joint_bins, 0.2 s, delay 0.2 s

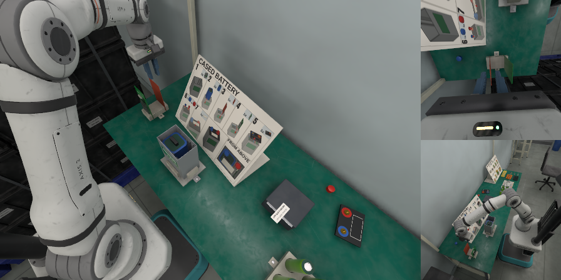R joints -38 29 87 0 64 -48, 513 358 1028, 0 -1 -100, -100 6 0, 20. Torso joints 480. Base. Camera 228 -207 1537, 37 35 -86, 69 -73 0

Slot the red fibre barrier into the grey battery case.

128 129 128 128 127 128 46 128 128 128 128
